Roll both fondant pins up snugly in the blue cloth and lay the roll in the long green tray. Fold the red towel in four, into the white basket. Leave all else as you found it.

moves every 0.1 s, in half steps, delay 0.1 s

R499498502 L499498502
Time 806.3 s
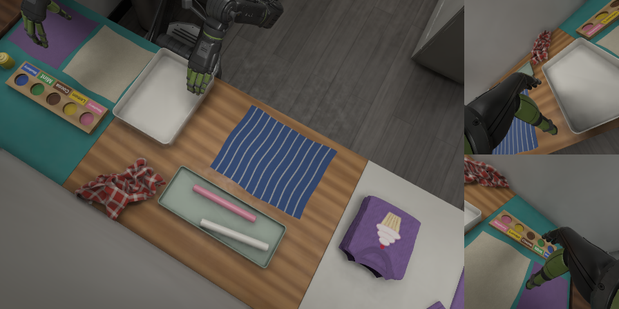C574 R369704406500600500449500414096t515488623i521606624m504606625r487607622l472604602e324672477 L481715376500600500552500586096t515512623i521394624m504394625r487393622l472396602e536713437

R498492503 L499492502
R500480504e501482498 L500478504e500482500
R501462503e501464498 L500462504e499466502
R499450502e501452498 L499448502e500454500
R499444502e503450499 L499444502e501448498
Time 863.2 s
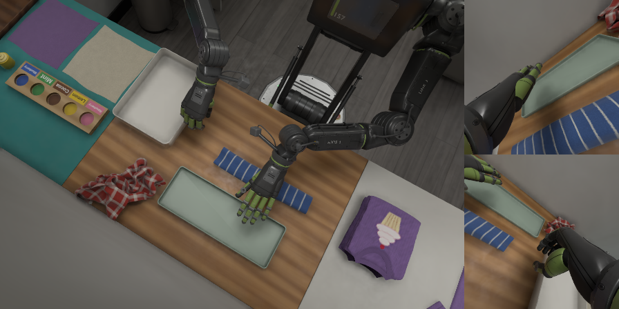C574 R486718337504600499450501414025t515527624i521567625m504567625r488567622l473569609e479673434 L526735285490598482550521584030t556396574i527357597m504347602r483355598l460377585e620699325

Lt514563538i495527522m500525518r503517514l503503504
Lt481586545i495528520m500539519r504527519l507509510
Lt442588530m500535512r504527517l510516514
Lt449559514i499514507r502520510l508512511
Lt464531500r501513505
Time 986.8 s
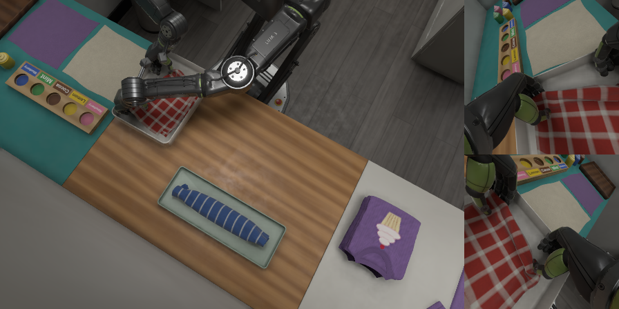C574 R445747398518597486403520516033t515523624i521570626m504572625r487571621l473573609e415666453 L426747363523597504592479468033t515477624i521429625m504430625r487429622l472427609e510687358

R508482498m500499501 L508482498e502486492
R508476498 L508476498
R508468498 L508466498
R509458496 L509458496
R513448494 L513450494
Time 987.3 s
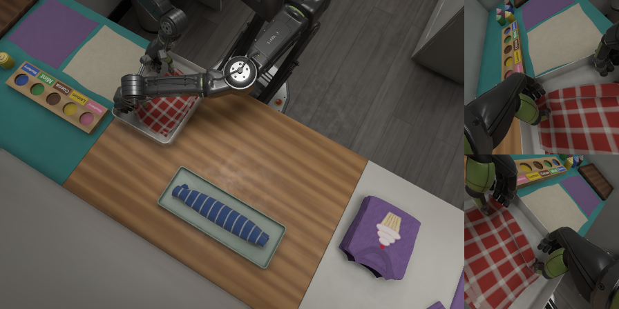C574 R446742397518597485403521516032t515523624i521570626m504571625r487571621l473573609e416664453 L427742362523597503592479468033t515477624i521429625m504430625r487429622l472427609e512684356

R518442492 L516440493501500503500
R528438489501504505500 L525436489501500505500
R538434483502508508500 L536432482504500509500
R547432476503512511500 L548432475505500512500
R555430470505514515500e564442435 L558430469505500515500e570480456
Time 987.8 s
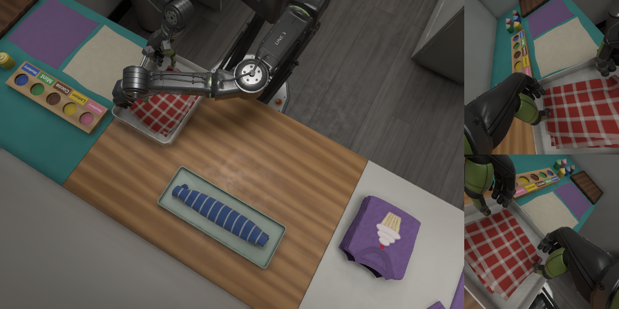C574 R452727394515598486403517519032t515523624i521570626m504571626r487571621l473573609e419655449 L432726359519598505593483467033t515477624i521429625m504430625r487429622l472427609e519678349

R560432470504514516500e578430435 L558432469505500515500e572480461
R556436473504514516500e578434446 L556436473506500513500
R543450479505510512500e558466460 L543448479505500512500
R529466487502508508500e533500471 L529464487504500509500
R514480496e512514484 L512480495
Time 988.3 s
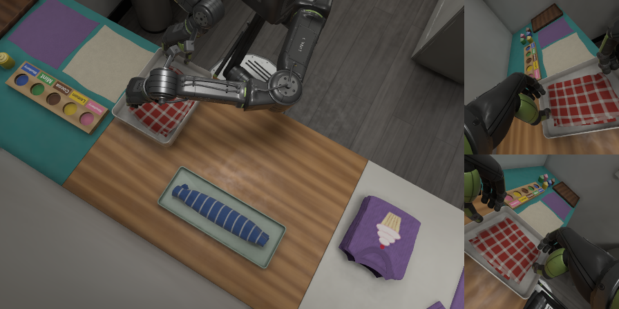C574 R465710387499599489405503531032t515523624i521570626m504571625r487571621l473573609e438641434 L446710352506599509594497467033t515477624i521429625m504430625r487429622l472427609e538674339

Re501510494
R499498502500500500500 L501496503
hold
hold
L501498503
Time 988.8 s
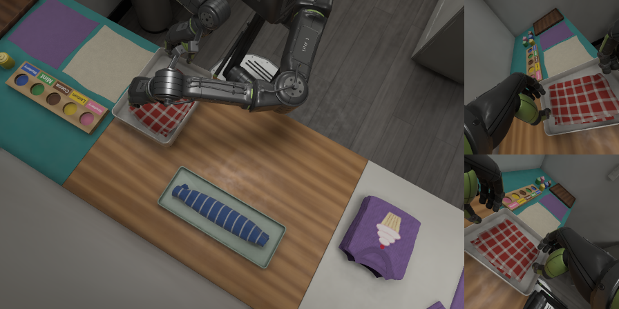C574 R467708386497599489406501533032t515523624i521570626m504571625r487571621l473573609e439642432 L447708351505599510594499467033t515477624i521429625m504430625r487429622l472427609e541674339

hold
R497498505 L497498505
L497498505
hold
hold
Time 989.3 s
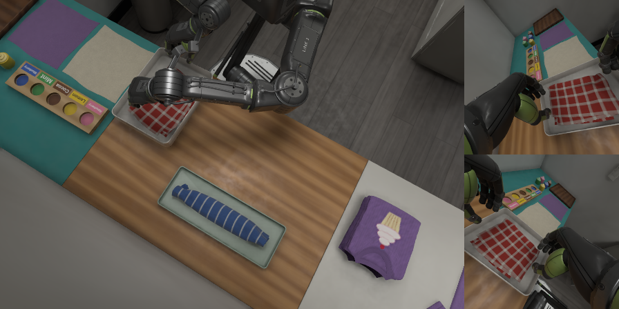C574 R467708386497599489406501533032t515523624i521570626m504571625r487571621l473573609e439642432 L447708351505599510594499467033t515477624i521429625m504430625r487429622l472427609e540674339

hold
hold
hold
hold
hold
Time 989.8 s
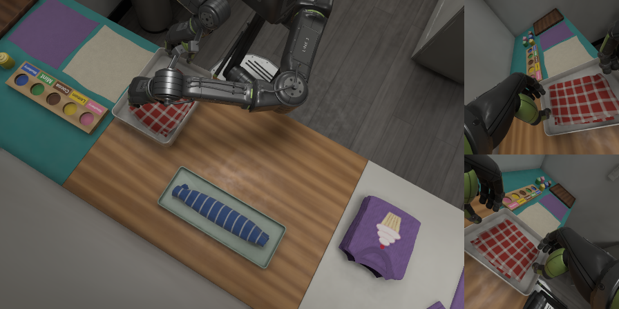C574 R467708386497599489406501533032t515523624i521570626m504571625r487571621l473573609e439642432 L447708351505599510594499467033t515477624i521429625m504430625r487429622l472427609e540674339

hold
hold
hold
hold
hold
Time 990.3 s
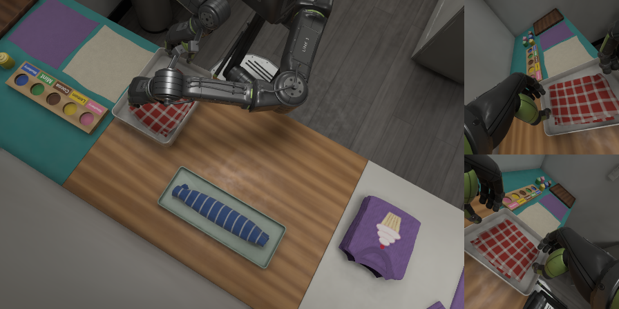C574 R467708386497599489406501533032t515523624i521570626m504571625r487571621l473573609e439642432 L447708351505599510594499467033t515477624i521429625m504430625r487429622l472427609e540674339

done
